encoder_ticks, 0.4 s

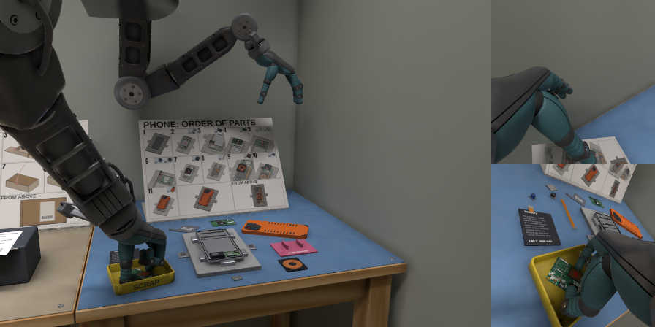R joints -43 37 -51 100 -63 -20 61, -6 -97 2, 0 0 -100, 67 75 0, 18, tips 17 24 107, 17 70 108, 7 45 63, -11 43 56. L joints -11 19 -8 139 6 -89 20, 402 220 328, 0 0 -100, -100 0 0, 96, tips 15 12 123, 21 -106 124, 4 -106 125, -13 -107 122. Torso joints 590. Base. Camera -23 -805 368, 30 93 -20, 95 -30 1
1562,2466,1467,3187,1331,1821,2742,18,17,24,107,17,70,108,7,45,63,-11,43,56,1919,2264,1955,3634,2118,1040,2271,96,15,12,123,21,-106,124,4,-106,125,-13,-107,122,590,0,0,2048

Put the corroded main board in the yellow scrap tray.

1562,2464,1468,3184,1328,1823,2744,21,17,22,106,16,72,108,7,45,63,-11,43,56,1919,2264,1955,3634,2118,1039,2271,96,15,12,123,21,-106,124,4,-106,125,-13,-107,122,590,0,0,2048
